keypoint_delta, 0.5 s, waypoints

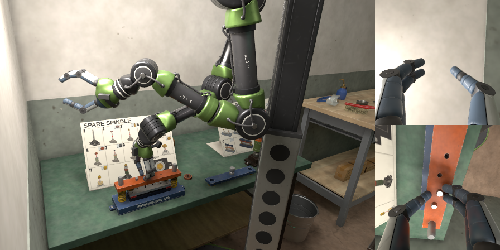R -149 588 924, 4 100 0, 69 -3 -72, 21, tips 0 -20 145, 12 17 146, -12 18 146. L -341 204 756, -100 -4 -1, -4 100 0, 50, tips 0 35 145, 12 -33 146, -12 -33 147. Base. Camera 1489, 2 37 93, 100 -4 0

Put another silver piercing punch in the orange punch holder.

R500481501t500500501i500502500m500500500 L500500500500504500501495500t500500500i500500500m500499500 B500500500
